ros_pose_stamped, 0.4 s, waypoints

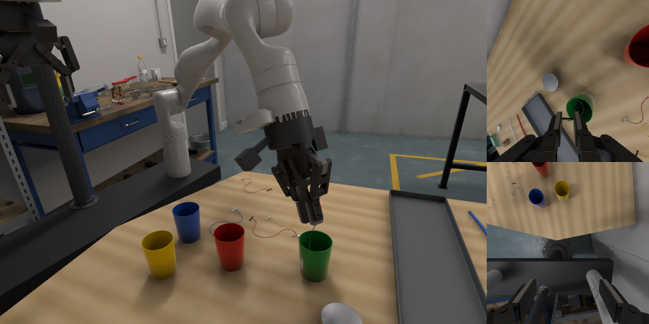R 300 -160 1161, 0 0 -100, 0 -100 0, 85. L 741 -10 986, 37 -18 -91, -81 42 -41, 17. Camera 887 -383 1241, -53 74 -40, 83 56 -5
right_pose: {position: {x: 0.2999, y: -0.1599, z: 1.1605}, orientation: {x: 1.000, y: 0.000, z: 0.000, w: 0.000}}
right_gripper: {position: 0.0853}
left_pose: {position: {x: 0.7413, y: -0.0103, z: 0.9858}, orientation: {x: -0.508, y: 0.835, z: -0.176, w: 0.116}}
left_gripper: {position: 0.0169}

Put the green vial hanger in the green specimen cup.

right_pose: {position: {x: 0.2999, y: -0.1601, z: 1.1605}, orientation: {x: 1.000, y: 0.000, z: 0.000, w: 0.000}}
left_pose: {position: {x: 0.7511, y: -0.0011, z: 0.9472}, orientation: {x: -0.510, y: 0.841, z: -0.153, w: 0.099}}
left_gripper: {position: 0.0000}
